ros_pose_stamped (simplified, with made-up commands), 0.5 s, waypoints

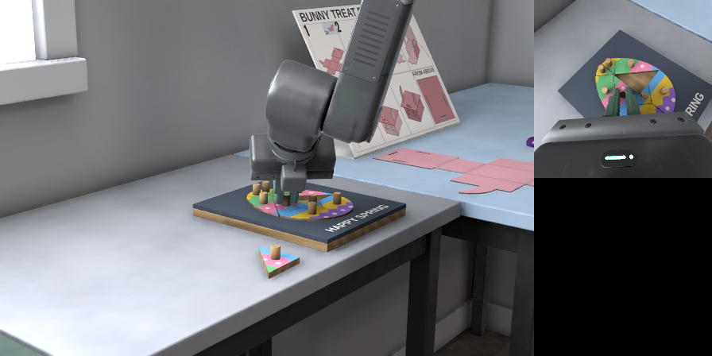R 628 -167 818, 41 -53 -74, -79 -62 0, 10. Camera 24 795 1158, 53 -80 -27, -83 -55 0
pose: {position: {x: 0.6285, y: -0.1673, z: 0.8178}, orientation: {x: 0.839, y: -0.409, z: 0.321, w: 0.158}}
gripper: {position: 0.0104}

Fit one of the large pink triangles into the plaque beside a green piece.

pose: {position: {x: 0.6292, y: -0.1675, z: 0.8171}, orientation: {x: 0.841, y: -0.406, z: 0.321, w: 0.157}}
gripper: {position: 0.0224}
